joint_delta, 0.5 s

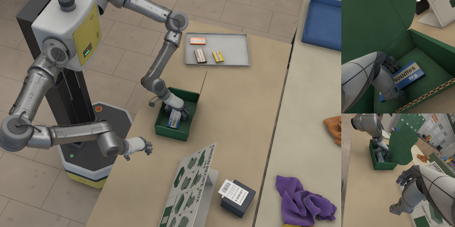R joints 54 97 -78 129 87 -26 -7, 498 -365 192, 0 2 -100, 64 77 1, 69, tips 12 8 134, 25 94 135, 7 94 135, -11 95 131. L joints 64 25 -103 105 21 -80 118, 557 -17 19, 0 0 -100, -100 -8 0, 70, tips 12 -8 134, 25 -94 135, 6 -94 135, -11 -94 131. Torso joints 801. Base. Camera 905 -1062 1713, -19 52 -83, 94 35 1

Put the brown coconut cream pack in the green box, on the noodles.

R500500500500499500500499t500499500m500500500r500500500 L544535533581548454490502t500501500i500499500m500499500r500498500 B500500500
